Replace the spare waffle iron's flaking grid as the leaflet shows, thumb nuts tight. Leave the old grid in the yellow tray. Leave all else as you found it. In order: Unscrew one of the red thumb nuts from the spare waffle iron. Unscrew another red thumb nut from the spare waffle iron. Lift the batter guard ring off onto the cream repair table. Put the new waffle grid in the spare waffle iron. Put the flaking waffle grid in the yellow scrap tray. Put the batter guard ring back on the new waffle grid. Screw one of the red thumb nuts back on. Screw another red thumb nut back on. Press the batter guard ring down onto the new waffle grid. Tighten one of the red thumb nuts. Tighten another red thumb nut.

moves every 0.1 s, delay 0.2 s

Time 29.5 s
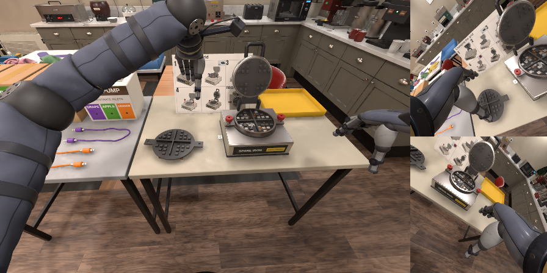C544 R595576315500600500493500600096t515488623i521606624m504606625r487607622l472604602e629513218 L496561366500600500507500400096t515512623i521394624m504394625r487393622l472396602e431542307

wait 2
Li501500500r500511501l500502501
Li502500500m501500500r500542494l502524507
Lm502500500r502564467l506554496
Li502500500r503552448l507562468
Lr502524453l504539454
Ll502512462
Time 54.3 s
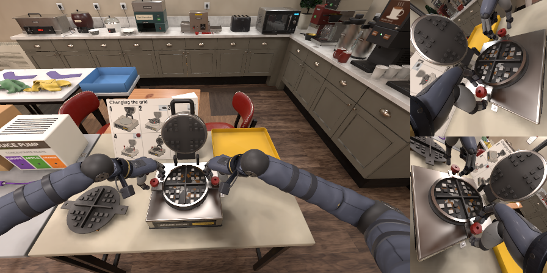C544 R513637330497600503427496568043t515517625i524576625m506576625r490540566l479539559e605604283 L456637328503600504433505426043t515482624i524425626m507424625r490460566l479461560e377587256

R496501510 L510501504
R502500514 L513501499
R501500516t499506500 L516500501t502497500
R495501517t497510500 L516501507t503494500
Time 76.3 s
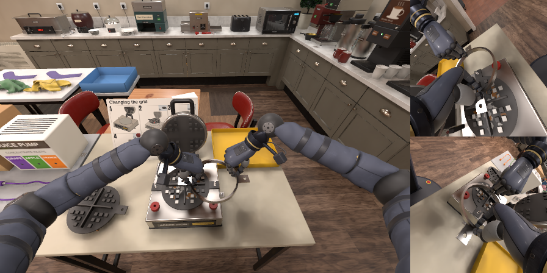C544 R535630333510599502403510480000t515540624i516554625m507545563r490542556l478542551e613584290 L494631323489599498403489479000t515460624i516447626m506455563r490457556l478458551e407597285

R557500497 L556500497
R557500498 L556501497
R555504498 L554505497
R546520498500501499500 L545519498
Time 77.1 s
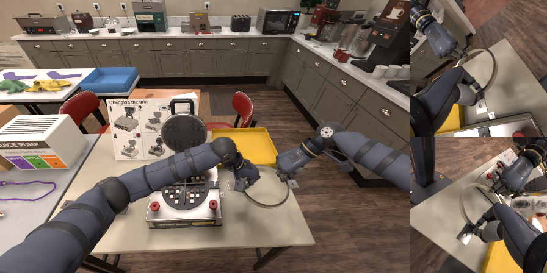C544 R579639331510600502402510481000t515541624i516554625m507545563r490542556l478542551e631577269 L538639322490599497403489480000t515460624i516446626m506455563r490457556l478458551e445601295

R501537500 L500538499
R500524500 L499526499
R500514500 L498515499
R500506500 L498507500
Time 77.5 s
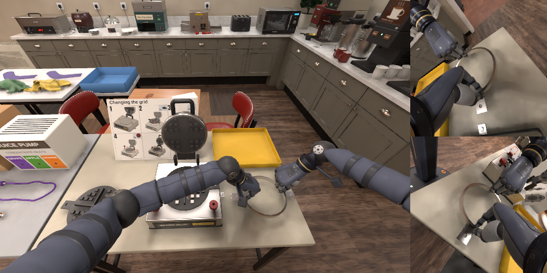C544 R583659331510599501402510481000t514541624i516554626m507545563r490542556l478542551e628584270 L542659322490599497403490480000t515460624i516446626m506455563r490457556l478458551e449608290

Rt502516494i503483493r500501500 Lt501484493i503519492
Rt501506498i501494498 L499500500t500495498i501507498
R500499500t500499500i500501500r500499500 L499499500t500501500i499499500
R500498500t500498500i500502500r500499500 L499498500500501501500t498502500i497498499
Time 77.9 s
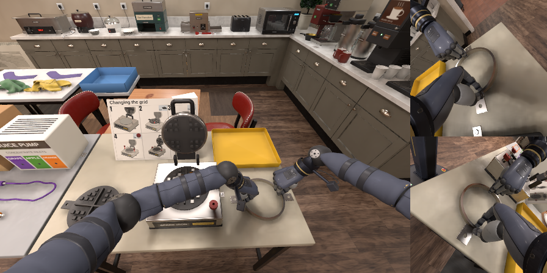C544 R583663331510599502402510481000t514541624i516554626m507545563r490542556l478542551e627585270 L542663322490600498403490480000t516460624i517446626m506455563r490457556l478458551e450610289

R500496500t500497500i500503500 L499496500t499503500i499497499
R500487500t500496500i499503500 L500487500500500500500t500504500i499497499
R499477500t500493500i499506499m500498503r500500503l501498502 L500478500t500506500i499493499m500501505r500502504l501502504
R499474500i499505499m500497505r500499503l500499503 L500474500t500505500i499494500m500501504l500501503
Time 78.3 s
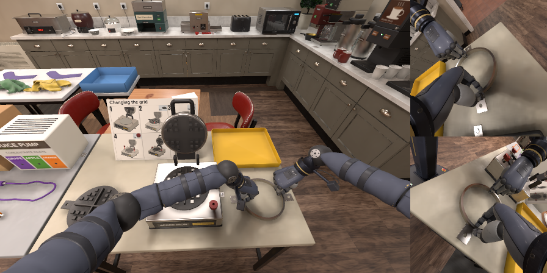C544 R583662331511599502402511481000t514539624i516558626m507545563r490542556l478542551e628585270 L541662322489599498403489480000t515462624i516443626m506455563r490457556l478458551e449609289

R499477500t501496500i500503500m500499507r500499507l501498506 L500477500i500497500m500501508r500502507l501502506
R500486501l500499503 L500486500t500502500m500500504r500500504
Rm500500504l501498503 Li500501500m500499504r500500502l500500503
Rm499500502r500500502l500499503 Lm500500502r500500502l500500502
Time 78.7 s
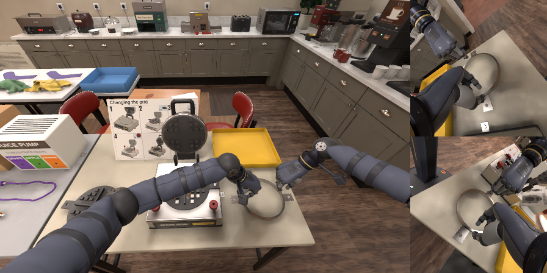C544 R583652331511599502402511481006t514532624i515563625m507542568r490541560l478540554e630581269 L542652322490599498403490480006t515468624i516437625m506456568r490459560l478460554e449606292

Rm499500502r500500502 Lm500500502r500500502
R499500499m500500502r500500502 Lm500500502
Rm500500502 Lm500500502r500500502l501500501
Rt500498500i500502500m500500502
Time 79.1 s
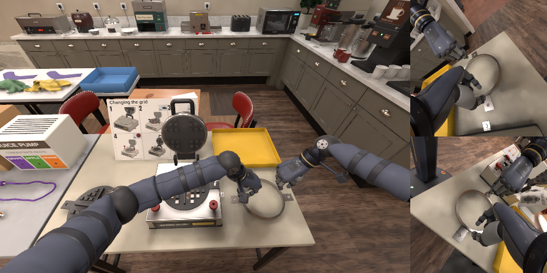C544 R583651331511599502402511481006t515532624i516563626m506543572r490540564l478539558e630581269 L542651322490599498403490480007t515469624i516438625m507456572r490459564l478461558e449606292

Rt500489502i500513502m499501512
Rt499474502i501527502m498514535 Lr500501501
Rt500464500i504535499m498544548
Rt500467497i507530496m499558538
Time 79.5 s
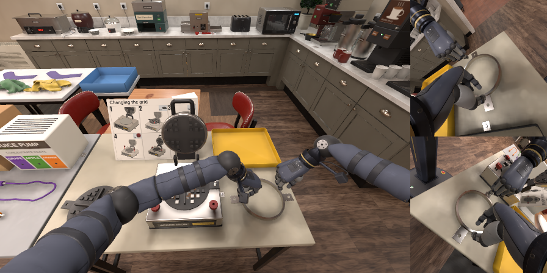C544 R583651331511599502402511481010t515529625i516566626m506542576r490540566l478539559e630581269 L542651322490599498403490480007t515469624i516438625m507456574r490459565l479461559e449606292

Rm502545517
Ri504508498m502526502
Rm502511500
hold
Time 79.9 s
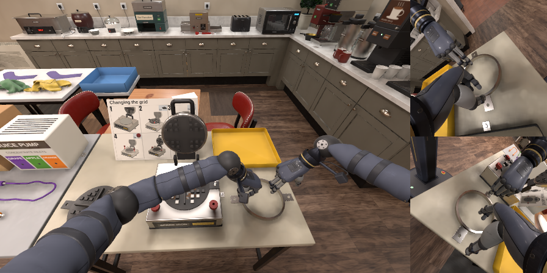C544 R583651331511599502402511481093t515491624i522604625m505595626r490540566l478539559e630581269 L542651322490599498403490480007t515469624i516438625m507456574r490460566l479461559e449606292

hold
Lt500503501i500495501m500500503
Lt499515503i500482503m499500517
Lt500530502i502471502m498483539
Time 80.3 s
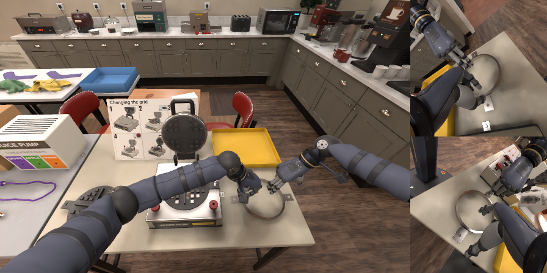C544 R583651331511599502402511481096t515488623i523606624m507606626r490540566l478539559e630581269 L542651322490599498403490480007t515469624i516438625m507456574r490460566l479461559e449606292

Lt500537498i505466498m496450546
Lt501530496i506473496m500441533
Li506484496m502458512
Lm503478501
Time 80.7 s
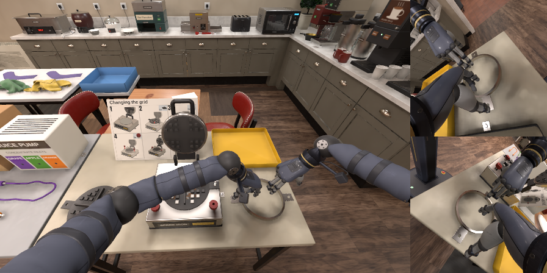C544 R583651331511599502402511481096t515488623i523606624m507606626r490540566l478539559e630581269 L542651322490599498403490480070t515501626i519405627m504428621r490460566l479461559e449606292

Li502499500
Li501500500
hold
R500497500t500511501i501490501m500493499 L499495500t500489502i500511502m500507500
